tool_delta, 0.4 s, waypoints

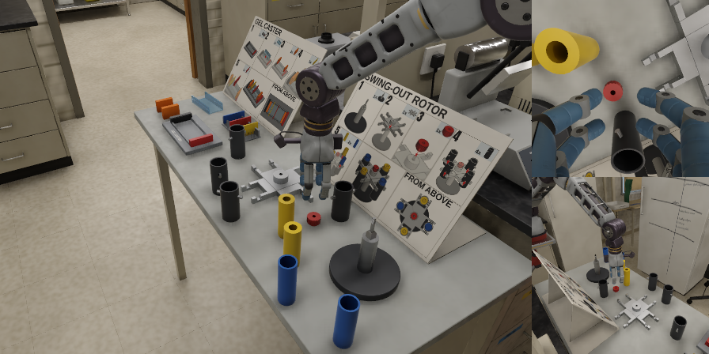R 105 581 772, 0 100 0, -3 0 100, 35, tips 19 -26 147, 18 25 147, -18 25 147, -18 -25 147. Base. Camera 680, 0 58 81, 100 0 0

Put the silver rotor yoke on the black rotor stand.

R518539431500500487502t500500500i500501500m500501500r500499500
